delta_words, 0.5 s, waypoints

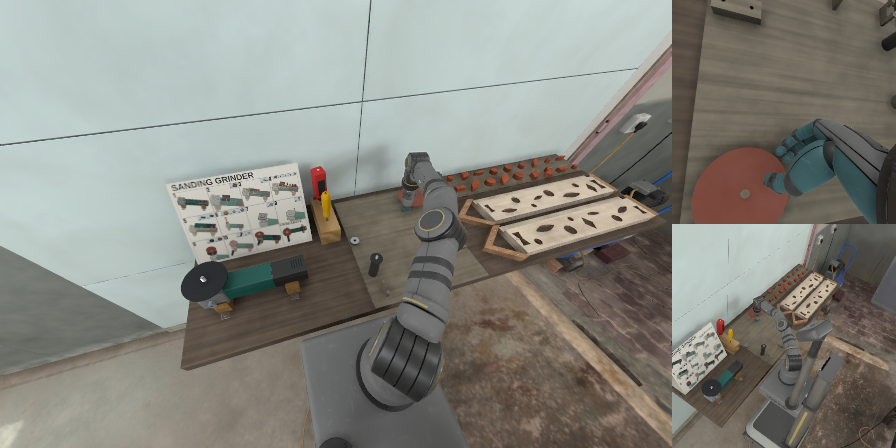R 296 631 656, 31 74 59, -35 67 -66, 26, tips 13 20 104, 18 58 105, 4 59 105. Base. Camera 675, 0 76 65, 100 0 0

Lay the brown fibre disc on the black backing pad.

R right 6 down 7 away 11 tipaway 1 close 1t500501500i500499500m500499500 B500500500
